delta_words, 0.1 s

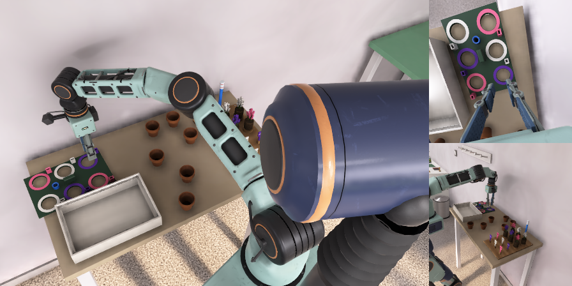R -335 945 728, 0 100 0, -54 0 84, 32. Base. Camera 1018, 6 77 64, 100 -7 0

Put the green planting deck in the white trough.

R left 15 up 14 near 22 tipaway 0 B500500500
